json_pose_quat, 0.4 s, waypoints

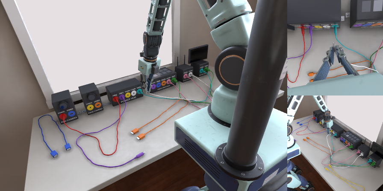R 509 41 882, 25 6 -97, 23 -97 0, 10. Base. Camera -208 390 1303, 79 -36 -50, -46 -88 -10
{"arm": {"position": [0.509, 0.041, 0.882], "rotation": [0.014, -0.985, -0.115, -0.127], "gripper": 0.010}, "base": [0.000, 0.000, 0.000]}

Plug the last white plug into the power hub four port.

{"arm": {"position": [0.559, 0.081, 0.852], "rotation": [-0.001, -0.991, 0.005, -0.133], "gripper": 0.000}}
